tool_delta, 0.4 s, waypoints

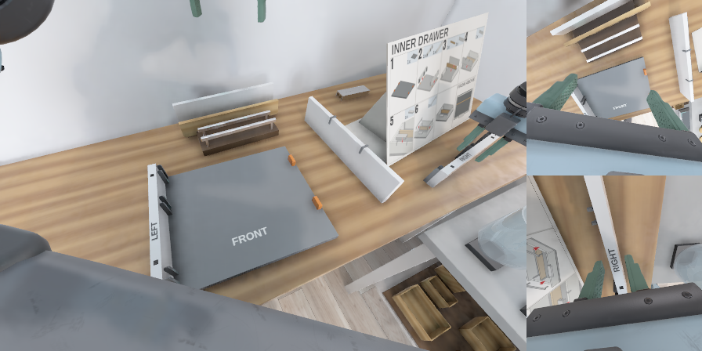R 516 361 352, 0 100 0, 52 0 -85, 33. L -62 108 448, 0 100 0, 98 0 -22, 110. Base. Head 13 53. Camera 439, 0 79 61, 100 0 0

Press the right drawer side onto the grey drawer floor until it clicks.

R499500506500500500508 L500500500 B500500500
